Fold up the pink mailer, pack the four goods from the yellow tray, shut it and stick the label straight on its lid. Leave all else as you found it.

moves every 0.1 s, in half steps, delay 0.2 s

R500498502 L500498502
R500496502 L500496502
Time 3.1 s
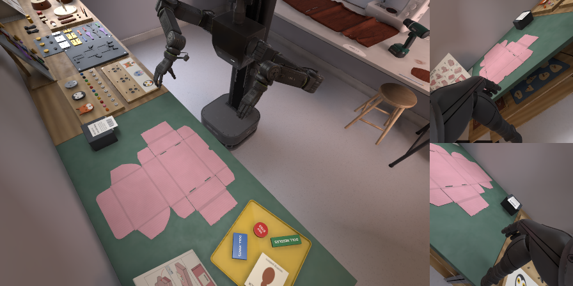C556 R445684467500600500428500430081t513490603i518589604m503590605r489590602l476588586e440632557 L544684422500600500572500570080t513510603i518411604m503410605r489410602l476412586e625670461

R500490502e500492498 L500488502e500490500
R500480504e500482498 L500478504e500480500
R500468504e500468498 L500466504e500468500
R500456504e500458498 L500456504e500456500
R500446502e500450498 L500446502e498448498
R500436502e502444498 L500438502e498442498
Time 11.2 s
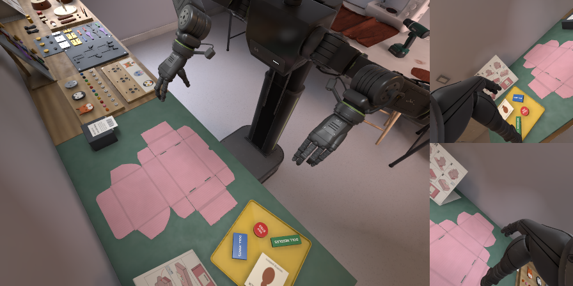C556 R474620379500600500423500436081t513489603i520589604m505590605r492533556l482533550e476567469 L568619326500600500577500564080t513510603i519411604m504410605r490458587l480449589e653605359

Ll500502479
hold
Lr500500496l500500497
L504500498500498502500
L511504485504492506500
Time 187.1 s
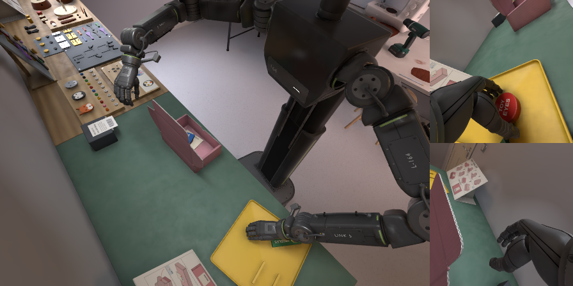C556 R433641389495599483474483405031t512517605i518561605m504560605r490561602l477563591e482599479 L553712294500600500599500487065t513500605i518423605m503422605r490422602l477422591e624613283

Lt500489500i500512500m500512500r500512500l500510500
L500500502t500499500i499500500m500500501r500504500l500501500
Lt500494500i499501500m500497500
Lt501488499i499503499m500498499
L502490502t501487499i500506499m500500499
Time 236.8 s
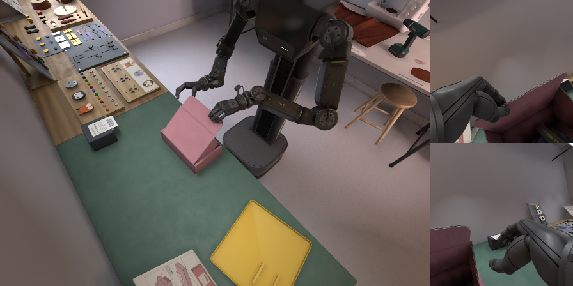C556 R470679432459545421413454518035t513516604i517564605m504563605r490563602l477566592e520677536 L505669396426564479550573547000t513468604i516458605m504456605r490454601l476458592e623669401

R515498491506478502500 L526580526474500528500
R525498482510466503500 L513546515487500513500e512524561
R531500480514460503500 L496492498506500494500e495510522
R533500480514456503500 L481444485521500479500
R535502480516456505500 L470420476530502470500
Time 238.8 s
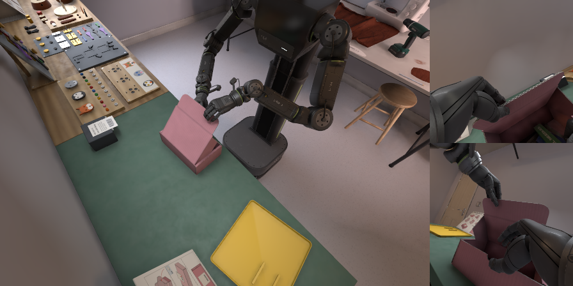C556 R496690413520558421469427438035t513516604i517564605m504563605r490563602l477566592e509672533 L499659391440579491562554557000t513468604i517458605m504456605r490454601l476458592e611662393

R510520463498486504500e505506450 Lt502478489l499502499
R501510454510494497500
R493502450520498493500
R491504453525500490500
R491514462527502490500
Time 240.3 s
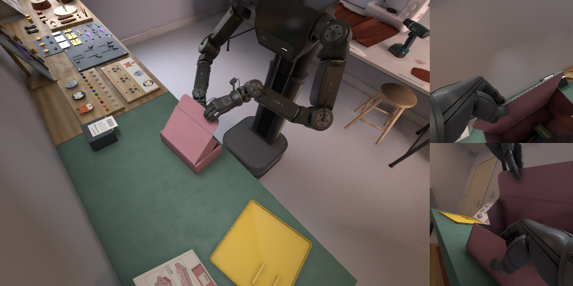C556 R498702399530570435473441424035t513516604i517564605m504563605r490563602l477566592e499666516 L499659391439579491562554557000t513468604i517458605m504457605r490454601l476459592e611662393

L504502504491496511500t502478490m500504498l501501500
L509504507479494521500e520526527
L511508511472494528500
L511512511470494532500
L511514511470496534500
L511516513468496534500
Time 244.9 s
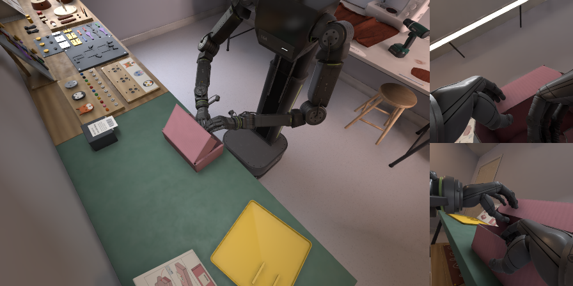C556 R502702403533570437476441423035t513516604i518562605m503564605r490563602l477566592e498665520 L500682391413534464526593525030t513482605i518440605m504437604r490428601l477438591e618676414

Lr499508501
Ri500492499 L498502498r499509500
L496506496506502496500r499511500
Ri500493499 L492508495508504493500r499510500
Lr499508500
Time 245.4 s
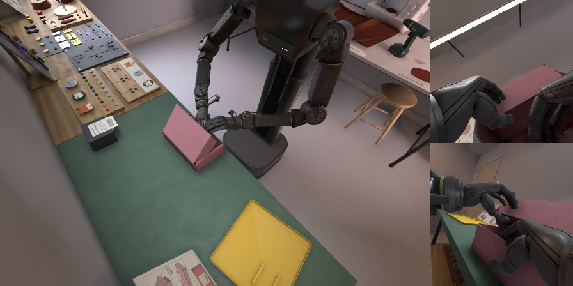C556 R502702403533570437476442422035t513516604i517562605m503564605r490563602l477566592e498665520 L500682391413535465527593525029t513482605i518440605m504440605r490431602l477438591e618676414

L496504496
hold
Lr500501500
Ri501493498 Lr500499500
hold
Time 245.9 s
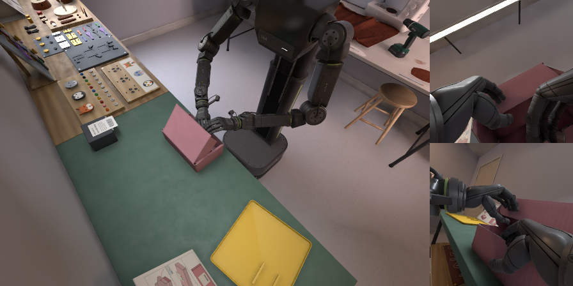C556 R502702403533570437476442422035t513516604i518562605m503564605r490563602l477566592e498665520 L499683390413538467530592527029t513481605i518440605m504440605r489440602l477438591e618676414

Ri501494499 L504498504t500506500i500495500m500495500r500493501l500495500
L511496509t500511500i500489500m500489500r500487501l500489500
L517494517t500516500i500484500m500484500r500477500l500486499
L521490519t500516500i500485500m500485500r500480499l500487498
L521484521502500498500r500483498
L521478519504500496500m500494500r500495499l500496499
Ri500496499 L521474521504500494500r500503500
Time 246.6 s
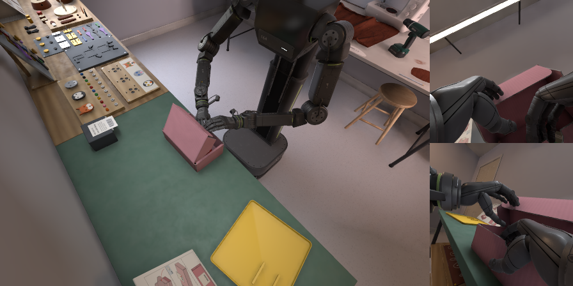C556 R502702403533570437476442422035t513516604i518562605m503564605r490563602l477566592e498665520 L502682393414538467530591527064t512499605i518422605m504422605r489415602l477421590e621677416

Ri499496499 L521472519506500494500r500508501
R498498500498500500500 L517466519512500493500m499500500
R488496495498502500500i499498500 L507458522518502495500
R478494495496506500500 L495444520526504496500m500501500r500503500
R472492502498512504500i500501500 L485436519534504492500m500501500
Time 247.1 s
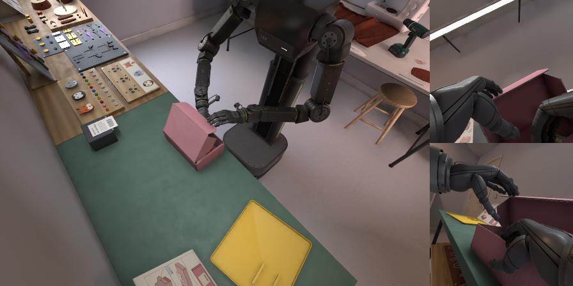C556 R502702403533570437476441423034t513516604i517560605m503564605r490563602l477566592e499666520 L506677397416544469534588532071t512502605i518420605m503418605r489417602l477420590e626679424

R475492512499522508500i500504501 L479438515537506485500m500501500r500501500
R481492519501530512500 L479450515539508477500m500501500
R488494525501536516500 L479460511538510471500
R492494527501538518500 L478466507538510469500
R494494526501540518500e497496520 L478470499536508468500
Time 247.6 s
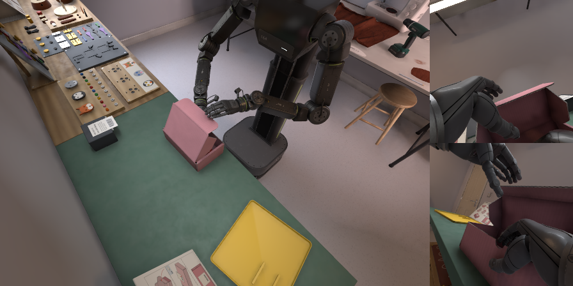C556 R496701404521571432469439427035t513516604i517562606m503564605r490563602l477566592e498665523 L502665400419557484542575551070t512502605i518420605m503419605r489420602l477420590e620674410

R494496524501540518500e503500514 L476472494534508468500
R494498522503540518500 L473474488534508468500
R493498520503540520500 L471478484532508468500
R495498518505538518500 L471480480532508466500
R499500516507534514500 L470482478532506466500
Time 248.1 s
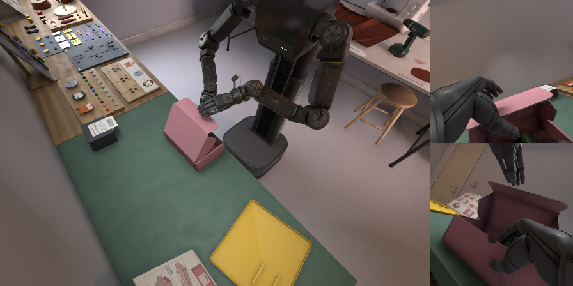C556 R493700409492572432457435437035t513516604i517563606m503564605r490563602l477566592e499666527 L497660400434575505560548564070t512502605i518420605m503419605r489420602l477420590e609664396

R503502516509526507500 L470482476532506466500
R509506515508516501500 L470484474532506466500
R509504511 L472484474532506466500e440440470
R507502508 L476484474532504466500e444430466
R504500504 L478484475530504466500e448422465
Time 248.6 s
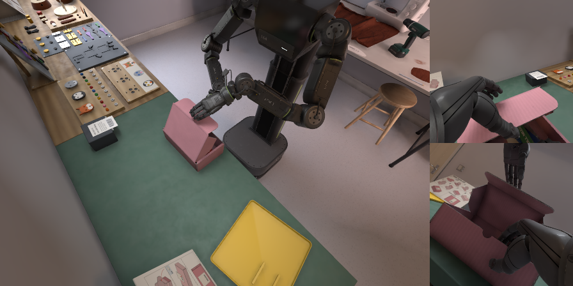C556 R493701413474575439450435443035t513516604i517563606m503564605r490563602l477566592e503669527 L491657395455585527571516569070t512502605i518420605m503420605r489420602l477420590e596653389

L482484475530504466500e448422471
L487484479524502472500e458434479
L493488488515502483500
hold
L502496500502500498500
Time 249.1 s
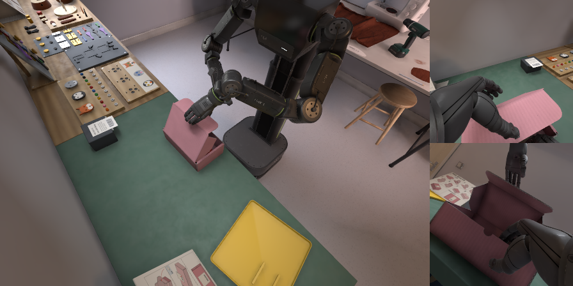C556 R493701413474575439449436442035t513516604i517563606m503564605r490563602l477566592e503669527 L487655391475586545573487567070t512502605i518420605m503419605r489420602l477420590e587641384

hold
hold
hold
hold
L498516502507500491500e488488501
L496532500517498483500e480478499
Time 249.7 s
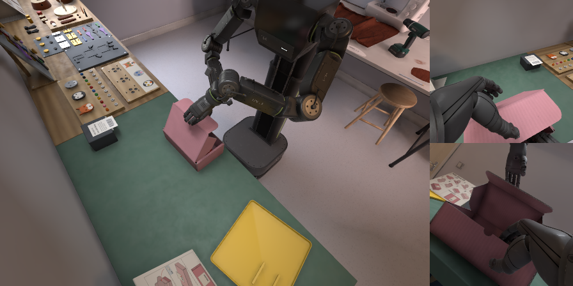C556 R493701413474575439449436442035t513516604i517563606m503564605r490563602l477566592e503669527 L487654390478585547573482566070t512502605i518420605m503419605r489420602l477420590e586639383

L494542498517498481500e480474497
L496542498513498485500e486478497
L500536498507498489500e494484496
L502528500e498488496
L504524502502500498500
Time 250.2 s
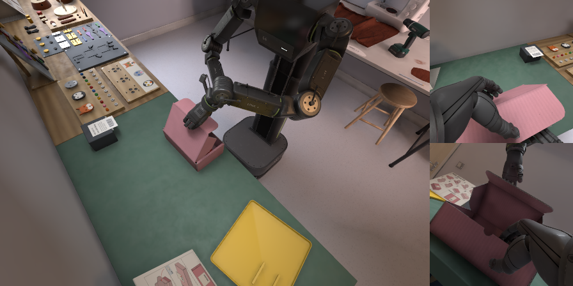C556 R493701413474575439449436442035t513516604i517563606m503564605r490563602l477566592e503669527 L486661390486582555570469565070t512502605i518420605m503419605r489420602l477420590e584635383

L504522502
L506520506498500504500
L511516509494500506500
L513512513491500511500
L515512513489500511500
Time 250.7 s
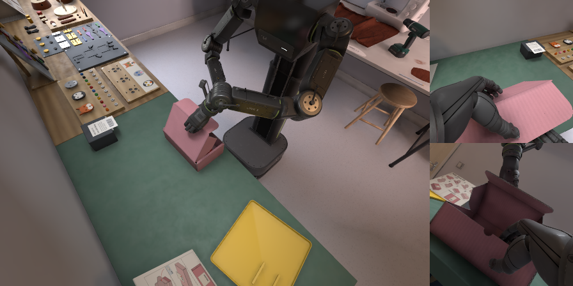C556 R493701413474575439449436442035t513516604i517563606m503564605r490563602l477566592e503669527 L487667390485582555570469565070t512502605i518420605m503419605r490419602l477420590e585636382

L515512513489500513500
L515512513489500511500
L515512513491500511500t500499500
L515512513491500511500r500500501
L511508509
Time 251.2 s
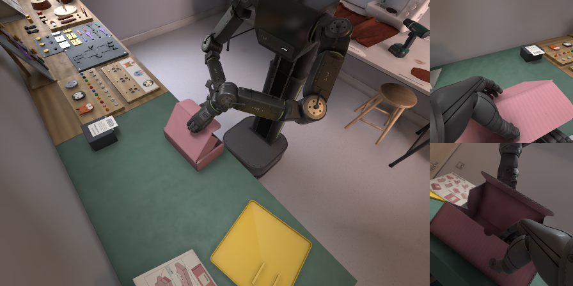C556 R493701413474575439449436442035t513516604i517563606m503564605r490563602l477566592e503669527 L489669393479585548572480567070t513502605i518420605m503419605r490419602l477420590e591639382

Lt500499499
hold
hold
hold
Lr499501500
L502502502494500506500t500492501i500506500m500506500r500499500l500505502
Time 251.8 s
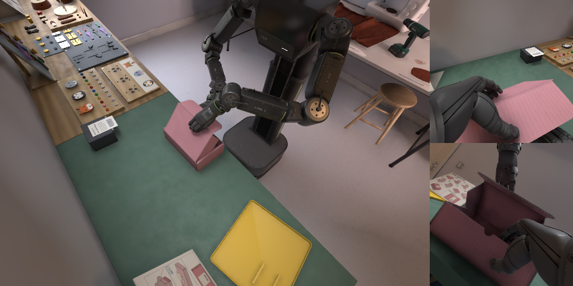C556 R493701413474575439449436442035t513516604i517563606m503564605r490563602l477566592e503669527 L490670393476586546572484567069t513502604i518420605m503419605r490418603l477420590e593641381

L502506504485500517500t500486501i500512500m500511500l500511502
L504510504476500526500i500512500m500512500l499511502
L504512504470500532500t499495500i500500501m500499500l499501500
L504510504468500534500t499493500i500501500m500499500l499499500
L502510504468500534500t499491500i500502500m500501500l500499500
L502510502470500534500t499492499
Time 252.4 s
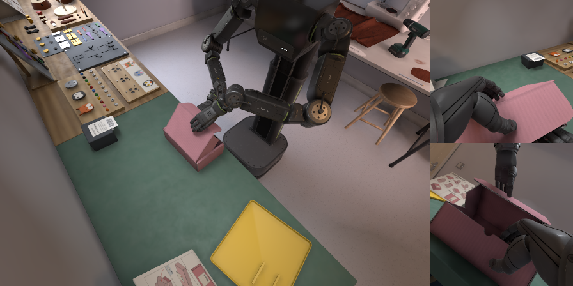C556 R493701414474575439449436442035t513516604i517563606m503564605r490563602l477566592e503669527 L490672393463587534573504568051t514492605i518429606m503427605r490418603l477428592e599646382

L500510502470500536500t499493499i500503499e532540522
L500512500468500536500t499494499i500503499m500503499e530544526
L500514502468500534500i500502500m500502500
Ri501499499 L500512502478500526500m500502500
Lt498503500i500499500m500502500r500516500l500503500
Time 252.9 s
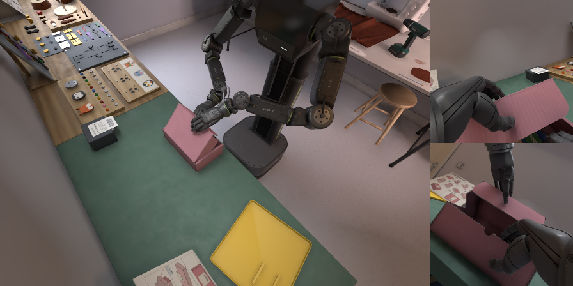C556 R493701413474575439449436442036t513516604i517564606m503564605r490563602l477566592e503669527 L490674393443581515568537564040t514485604i518434605m503431605r490418603l477428592e606654387

Lt498505501i500499500m500502500
Lt498505501r500512500
Lt498503500r500504499
L502498502
hold
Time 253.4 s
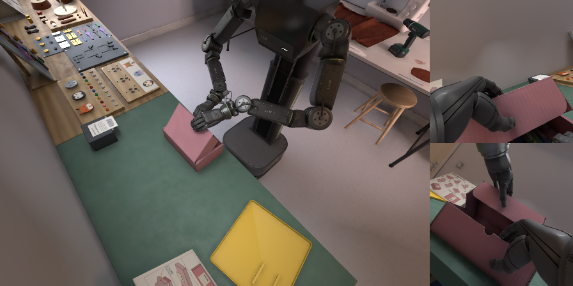C556 R493701413474575439449436442036t513516604i518564605m503564605r490563602l477566592e503669527 L489675393436576509564547561043t513489605i518434605m503434605r490433603l477431592e607657389

Lt498500500
Ri499498500 Lt497499500
Lt497498500
L502504500496500504500
L502510502487500513500t497497500
Ri500498500 L504518504479502521500
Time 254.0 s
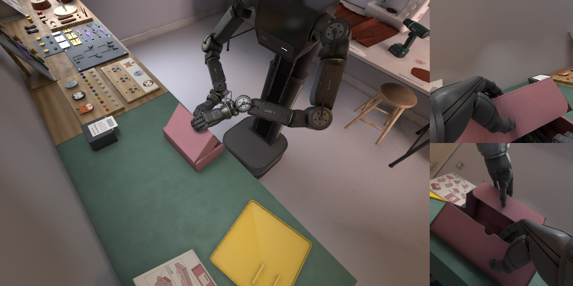C556 R493701413474575439449436442035t513516604i517564605m503564605r490563602l477566592e503669527 L490675393436576509564547561044t513490604i518433605m503434605r490433602l477431592e607657389

L506524506474502528500t497497500
L507526508472502532500
L507528508470502534500
L507528508474500528500
Ri501498500 L506524506481500517500
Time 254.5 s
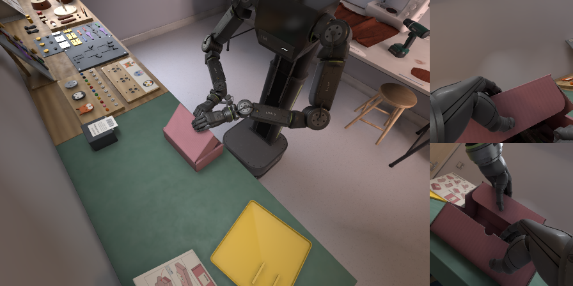C556 R493701413474575439449436442035t513516604i517564605m503564605r490563602l477566592e503669527 L490678393424565499556565552041t513488605i518433605m503434605r490433602l477431592e612669401

hold
hold
Ri500497500 L500502498
hold
Le498498496
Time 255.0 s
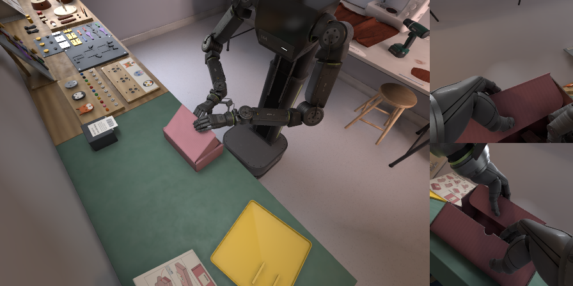C556 R493701414474575439449436442036t513516604i518564605m503564605r490563602l477566592e503669527 L491681394418557493549575544041t512487605i518433605m503434605r490433602l477431592e613674411

Le499488478
Ll500501499e497476456
Le496464438
Le491452426
Ll500501500e487444423
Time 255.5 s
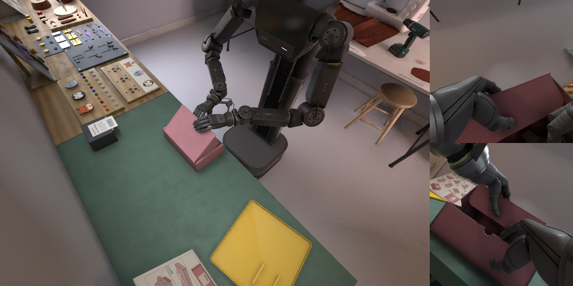C556 R493701413474575439449436442035t513516604i518564606m503564605r490563602l477566592e503669527 L491681394418557493549575544041t512487605i518433605m503434605r490433602l477432591e613671405

Ri499497499 Ll500500501e481436423
Lt499499500e477434429
hold
Le488470473
Ri500497500
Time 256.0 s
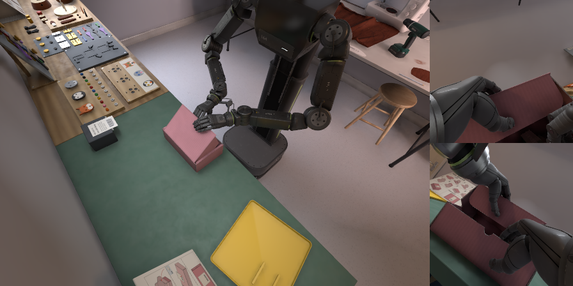C556 R493701413474575439449436442035t513516604i517563605m503564605r490563602l477566592e503669527 L491681394418557493549575544041t512488605i518433605m503434605r490433602l477432592e610660391

hold
Ll499500500
hold
L500500500
Ri501497499 L504508502494500506500
L508520505487500515500
